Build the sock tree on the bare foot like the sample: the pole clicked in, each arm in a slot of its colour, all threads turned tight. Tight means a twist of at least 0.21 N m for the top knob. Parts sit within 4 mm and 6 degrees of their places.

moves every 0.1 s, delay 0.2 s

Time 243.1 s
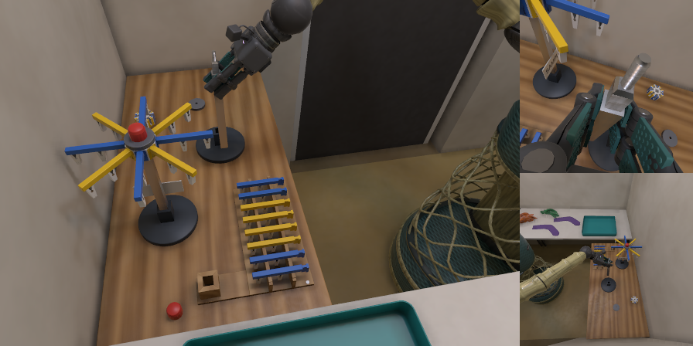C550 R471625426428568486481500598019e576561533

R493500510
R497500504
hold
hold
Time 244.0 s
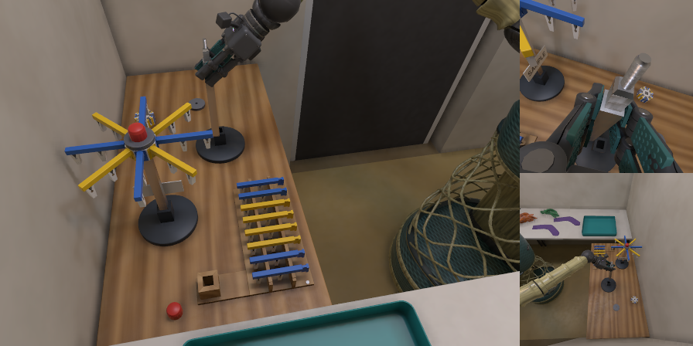C550 R467625434427567486481500598019e578563538

R502506516e505511514
R502507508e502509508
R501505502
hold
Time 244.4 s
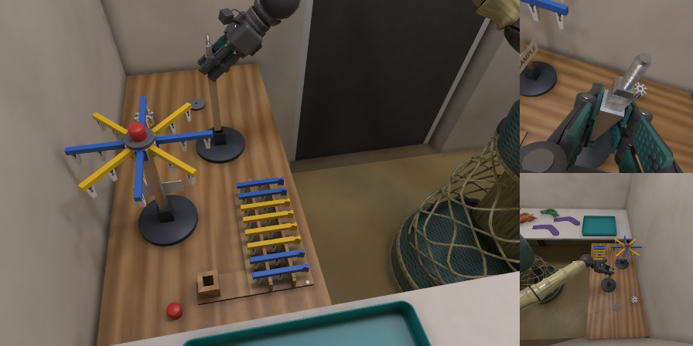C550 R467626442427567486482500598019e581567544

hold
hold
hold
R501501499
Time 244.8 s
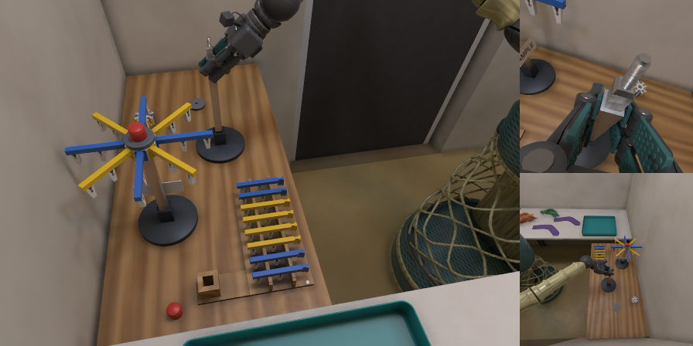C550 R467628442427567486482500598019e581568545

R501503499
R501505500
R500505500
R500505500
R501505499
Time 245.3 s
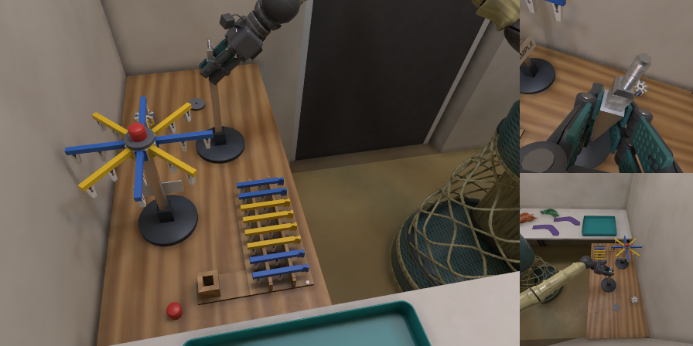C550 R467629442427567486482500598019e581568545

R501505499
R501504500
R501504500
R501505499
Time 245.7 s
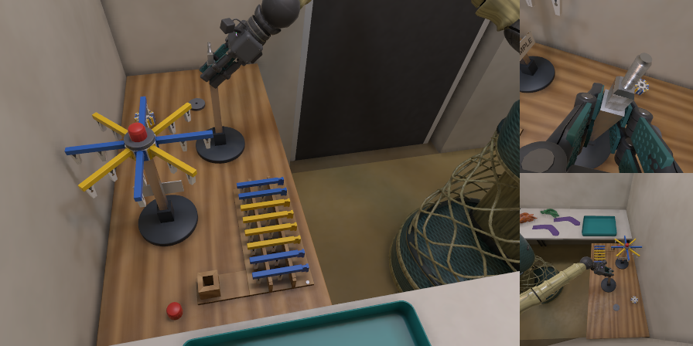C550 R467632442427567486482500598019e580569545

R500505499
R500505499
R501504500
R501504500
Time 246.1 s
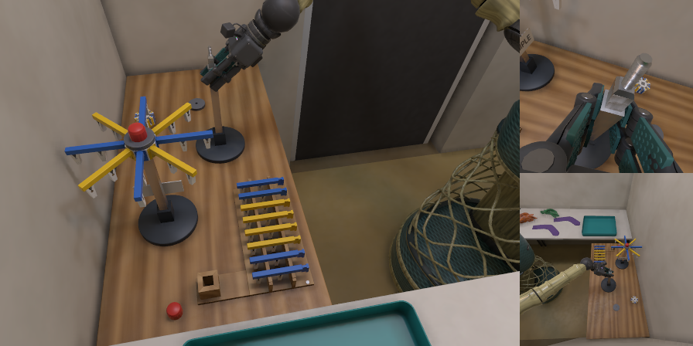C550 R467634442427567486482500598019e580570545

R501504500
R500505499
R500505499
R501505500
